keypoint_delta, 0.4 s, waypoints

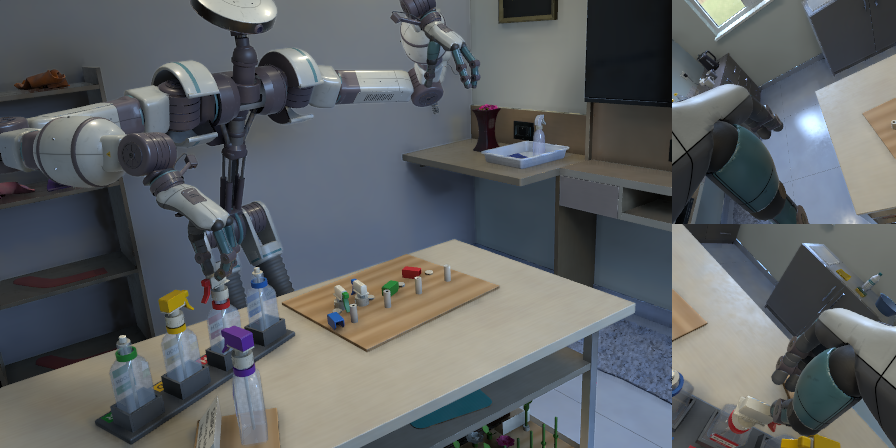R -272 424 1100, 0 100 0, 80 0 -60, 18, tips 20 37 153, 33 75 154, 11 77 155. L 300 188 1770, 0 100 0, -68 0 73, 119, tips 21 14 152, 30 -130 154, 6 -130 154. Base. Camera 656, -3 31 95, 100 9 0

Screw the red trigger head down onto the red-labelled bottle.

R518518468473501518524501480t502484500i500518500m498518499 L501500499 B500500500
